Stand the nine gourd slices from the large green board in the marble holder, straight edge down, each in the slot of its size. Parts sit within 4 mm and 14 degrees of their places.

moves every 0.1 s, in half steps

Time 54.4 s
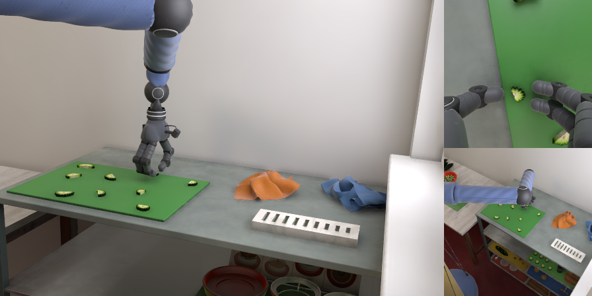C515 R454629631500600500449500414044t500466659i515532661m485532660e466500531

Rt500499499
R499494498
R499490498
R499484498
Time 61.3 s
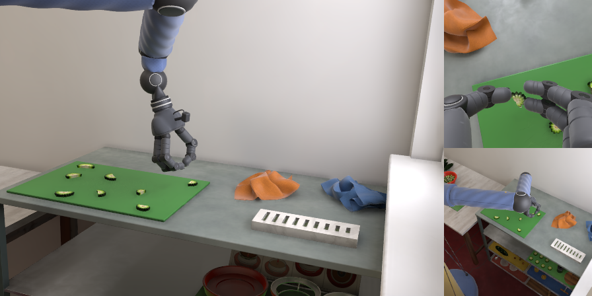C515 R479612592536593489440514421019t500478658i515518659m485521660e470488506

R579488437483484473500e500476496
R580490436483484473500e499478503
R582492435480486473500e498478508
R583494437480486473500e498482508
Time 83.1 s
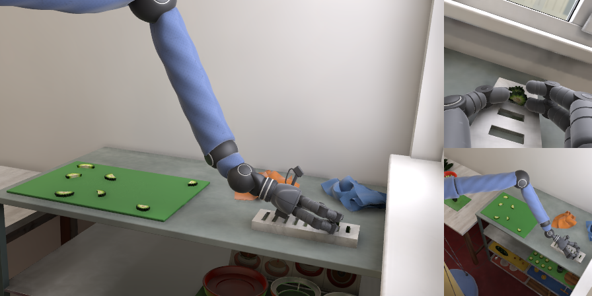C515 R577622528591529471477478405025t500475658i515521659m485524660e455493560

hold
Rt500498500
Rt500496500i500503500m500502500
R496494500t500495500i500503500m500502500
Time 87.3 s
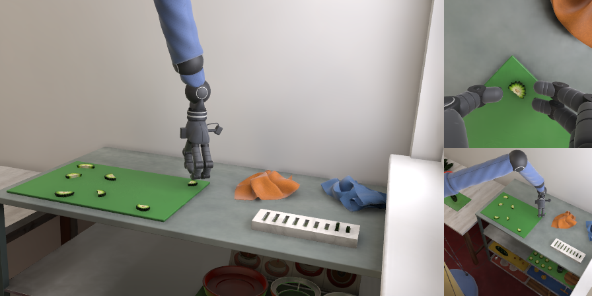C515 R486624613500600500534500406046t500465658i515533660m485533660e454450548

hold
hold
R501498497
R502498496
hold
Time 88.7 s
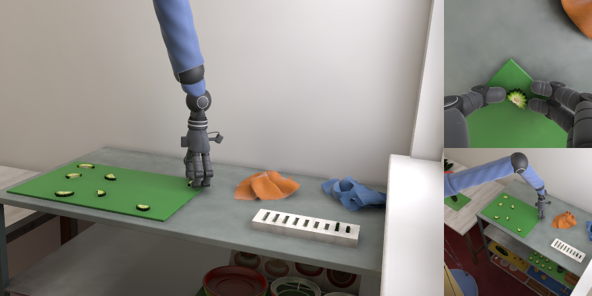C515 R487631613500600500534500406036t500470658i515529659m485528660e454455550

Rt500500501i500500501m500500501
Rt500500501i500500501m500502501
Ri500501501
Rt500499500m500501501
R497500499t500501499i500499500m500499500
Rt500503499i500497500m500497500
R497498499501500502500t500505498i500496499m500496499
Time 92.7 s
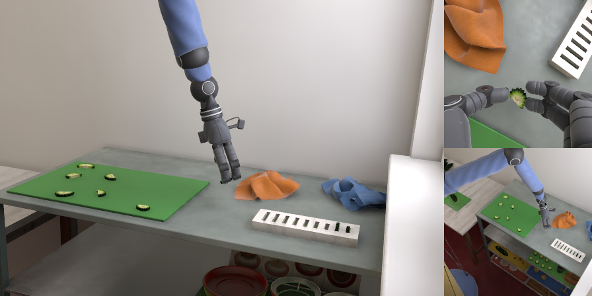C515 R513613574534593489513484402023t500476658i515521659m485522660e451435540

R566490436492514458500e502530529
R567492438491512456500e506540532
R567494438492512455500t500502500i500499500e506550539
R568494439492512455500m500499500e507560543
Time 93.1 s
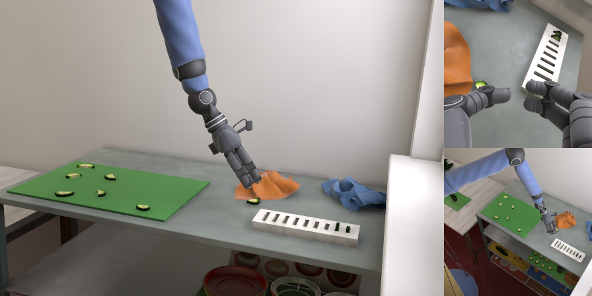C515 R529612561559579481498478403019t500478657i515520659m485520659e451440545

R569498441494510454500t500499501i500500501m500500501e509574544
R570498443494508454500t500501500i500499500m500498500e512586545
R571502440494508454500t500500501i500500501m500500501
R571502440494506454500
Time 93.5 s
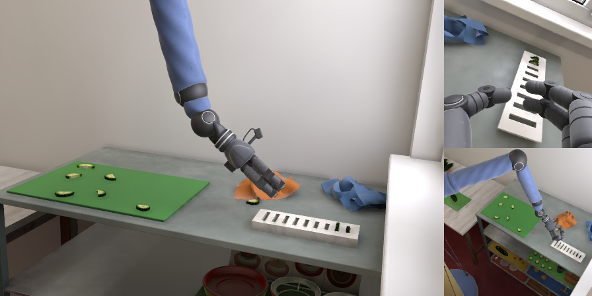C515 R545611549578556474484477404018t500479658i515520660m485519660e452453553

R572506439494506454500m500501500
R565508446494504461500
R535506470498502478500
hold
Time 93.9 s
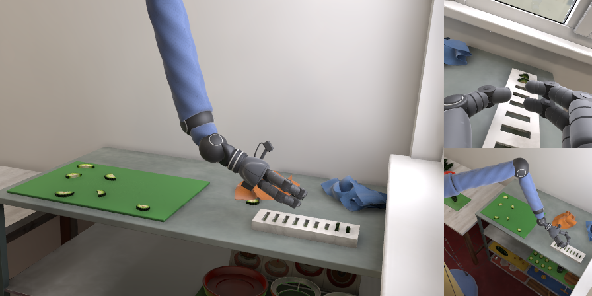C515 R556612541588538471477479405019t500478659i515520661m485520660e453470559

hold
R494498499499500498500
hold
hold
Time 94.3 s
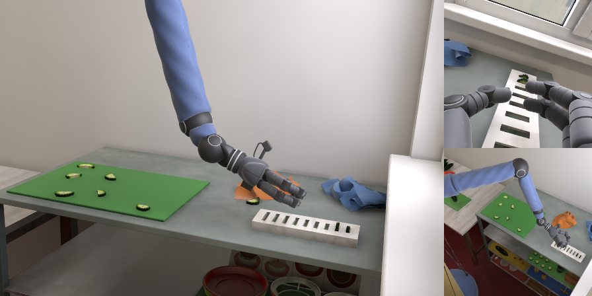C515 R556612541588537471477479405019t500478659i515520661m485520660e453471559

R490492507503500508500t500492500i500508499m500508500
R481484515506500517500t500486501i500513499m500514500
R478480521508498535500m500512500
R476484525506492553500i500507500
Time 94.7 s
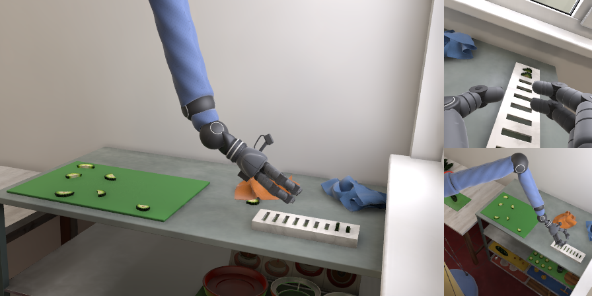C515 R552610544580553473482479404044t500466660i515532660m485532660e453460557

R478484529503484564500t500498500
R478488533502478573500t500500499e491422460
R481490536500470574500e497446462
R481494536501464571500
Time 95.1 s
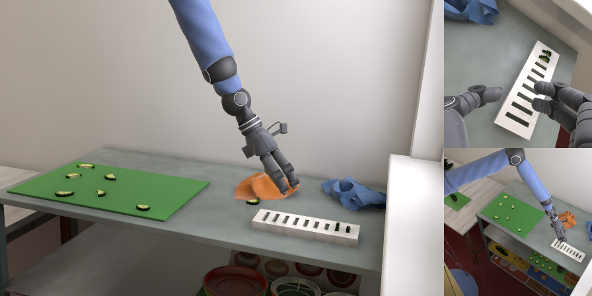C515 R547610551550585483510475404046t500465659i515533660m485533660e450442549

R480496535503458567500
R480498535504452562500
R480498535505446556500
R476502537507442548500
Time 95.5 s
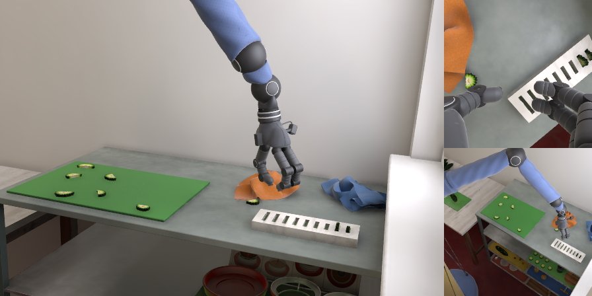C515 R542611559515599495551488415046t500465659i515534660m485533660e451441546

R476504540507438536500
R472510542505432526500
R470514546503428515500
R467518545502430506500e498540537
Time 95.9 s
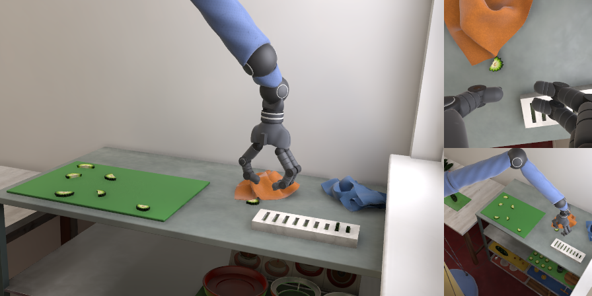C515 R536614569500600499587500450046t500465659i515534660m485533660e452448550

R470518546503434501500
R473520539502440499500
R477526531500452500500
R481528526501464502500
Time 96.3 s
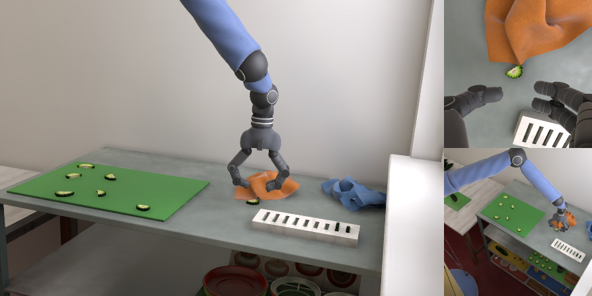C515 R531620577500600499599500488046t500465659i515534660m485533660e449451558

R488526518503478501500
R492526510502490499500
R495516503
R497502499500500500500
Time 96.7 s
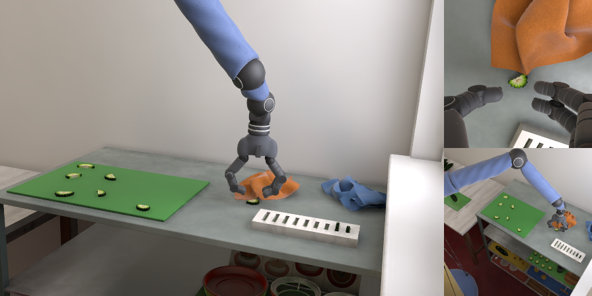C515 R530625579500600500600500496046t500465659i515534660m485533660e449455560

hold
hold
hold
hold
R497516499t500499501
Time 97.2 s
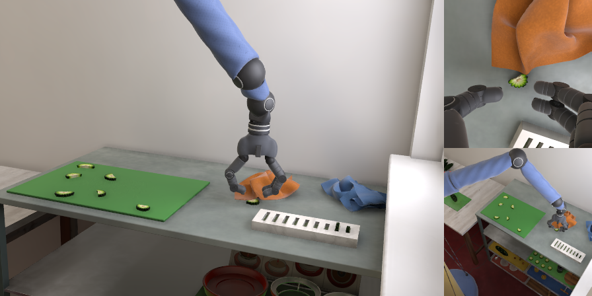C515 R529624579500600500600500496046t500465659i515534660m485533660e449455560

R498532501t500501500i500498500m500498500
R498538501t500502500i500497500m500497500
R501530502t500500499i500499500m500499500
R498522501t500504499i500497500m500496500
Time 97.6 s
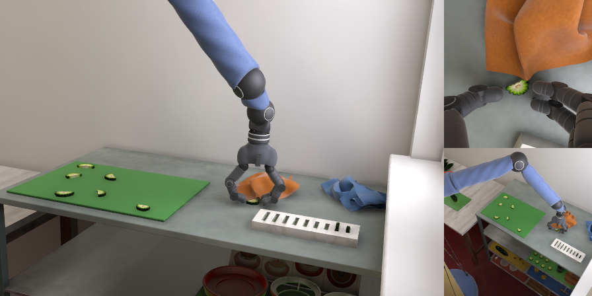C515 R530632580500600500600500496043t500466659i515532660m485531660e451462561

R497514499t500502500i500499500m500499500
Rt500504499i500499500m500499500
R494508499t500504499i500498500m500497500
Rt500504499i500497500
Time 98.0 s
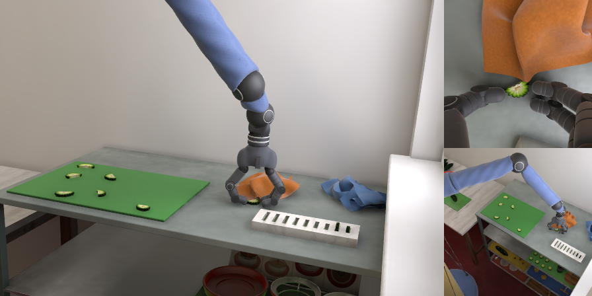C515 R530633580500600500600500496038t500470657i515530658m485530658e451463561

hold
hold
Rt500500501i500499501m500499501
Rt500499501i500500501m500500501
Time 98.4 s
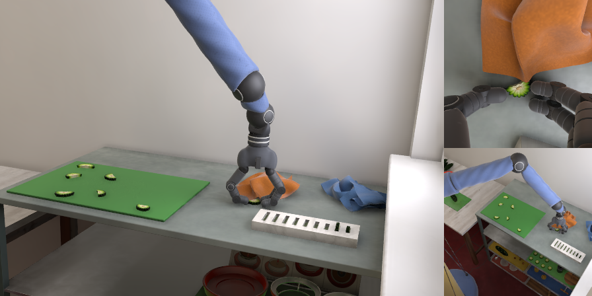C515 R530633580500600500600500496034t500472657i515529658m485528658e451463561

R494506499501502502500
R496502500501508502500t500502500i500498501m500498501
R496500500501514502500i500497501m500497501
hold
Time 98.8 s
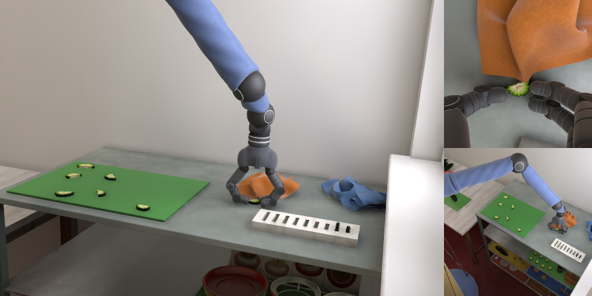C515 R530633580500600500599500489031t500473657i515527658m485527658e451463560

R496500500498504501500t500502499i500497500m500497500
Rt500503499
R496498500i500497500
Rm500499500
